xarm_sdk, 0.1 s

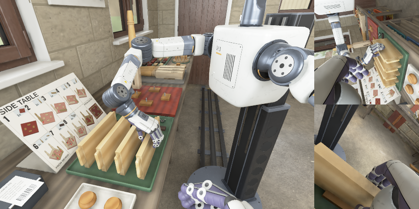R 449 53 849, 0 0 -100, -91 41 0, 36, tips 15 22 124, 21 72 125, 4 72 125, -12 73 122, -27 75 109. L 471 464 1021, 67 -53 -53, 59 81 -7, 73, tips 15 -3 125, 21 -91 126, 4 -91 126, -12 -91 122, -27 -91 109. Base. Camera 524 562 1284, -19 -86 -47, -97 23 -3
right.set_servo_cartesian([448.9, 53.0, 848.8, -180.0, 0.0, -114.1])
right.set_gripper_position(315)
right.move_thumb(15.1, 21.6, 124.0)
right.move_index(21.0, 72.1, 125.2)
right.move_middle(4.1, 72.2, 125.2)
right.move_ring(-12.4, 73.1, 121.7)
right.move_little(-27.4, 75.0, 108.8)
left.set_servo_cartesian([470.6, 463.5, 1021.5, -172.9, 57.8, 150.1])
left.set_gripper_position(643)
left.move_thumb(14.9, -3.0, 124.5)
left.move_index(21.1, -90.6, 125.5)
left.move_middle(4.1, -90.8, 125.5)
left.move_ring(-12.4, -90.5, 121.6)
left.move_little(-27.2, -90.7, 108.7)
base.move(0.0, 0.0, 0.0)

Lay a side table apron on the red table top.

right.set_servo_cartesian([448.9, 52.9, 849.2, -179.9, 0.1, -114.1])
right.set_gripper_position(165)
right.move_thumb(15.1, 32.6, 124.0)
right.move_index(21.0, 61.1, 125.2)
right.move_middle(4.1, 60.2, 125.2)
right.move_ring(-12.4, 61.1, 121.7)
right.move_little(-27.4, 62.0, 108.8)
left.set_servo_cartesian([470.5, 463.7, 1021.6, -172.9, 57.8, 150.1])
left.set_gripper_position(642)
left.move_thumb(14.9, -3.1, 124.7)
left.move_index(21.1, -90.4, 125.6)
left.move_middle(4.1, -90.7, 125.6)
left.move_ring(-12.3, -90.7, 121.6)
left.move_little(-27.3, -91.7, 108.9)
base.move(0.0, -0.1, 0.0)
